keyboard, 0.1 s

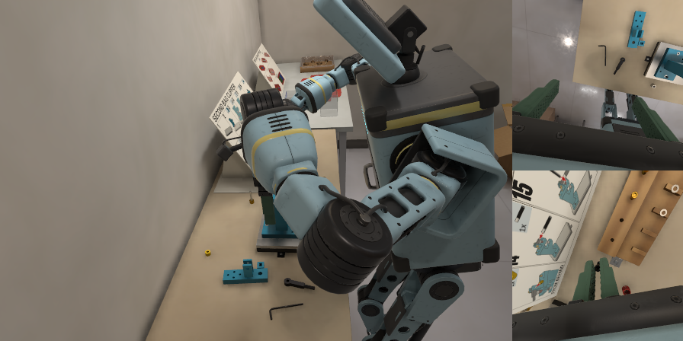R 41 759 1368, -11 99 12, 88 4 46, 9. L -14 469 645, 2 100 -1, 15 1 99, 110. Base. Camera 851, -6 52 86, 99 11 0

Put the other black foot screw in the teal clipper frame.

R> a6 r2 s23 k1 e7 x9
